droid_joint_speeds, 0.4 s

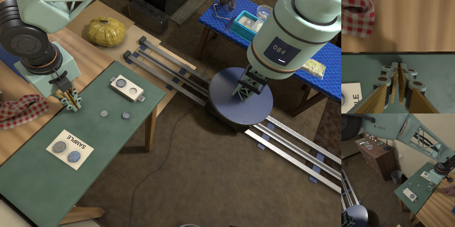R joints 32 66 60 0 55 -113, 896 -538 29, 0 0 -100, -99 14 0, 3. Torso joints 147. Camera 1026 -123 712, -41 -15 -90, -56 82 11

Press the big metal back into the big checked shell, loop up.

[0.00, -0.15, 0.11, 0.00, 0.04, -0.01, 1.00, 0.000]
